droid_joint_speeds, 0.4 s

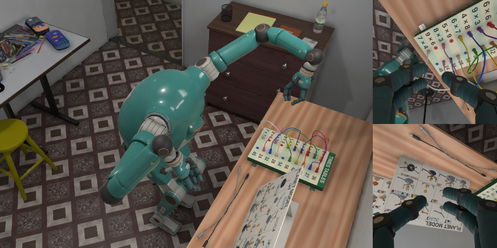R joints 14 90 70 118 111 -108 -81, 366 -396 1080, 46 21 -86, -49 87 -5, 22, tips 0 -20 145, 12 19 146, -12 19 146. L joints 151 79 -112 81 -44 94 -3, 518 273 1022, -17 -28 -95, 86 -51 0, 19, tips 0 18 145, 12 -18 146, -12 -18 146. Torso joints 357. Base. Camera 702 -1095 2193, -33 61 -72, 88 48 0

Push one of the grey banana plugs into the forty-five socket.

[0.00, 0.00, 0.00, 0.00, 0.00, 0.00, 0.00, 0.82, 0.000, 0.000, 0.000, 0.000, 0.000, 0.000, 0.000, 0.000, 0.000, 0.00, 0.00, 0.00, 0.00, 0.00, 0.00, 0.00, 0.83, 0.000, 0.010, 0.005, 0.000, -0.011, 0.004, 0.000, -0.008, 0.004, 0.000, -0.004, -0.086, 0.000]
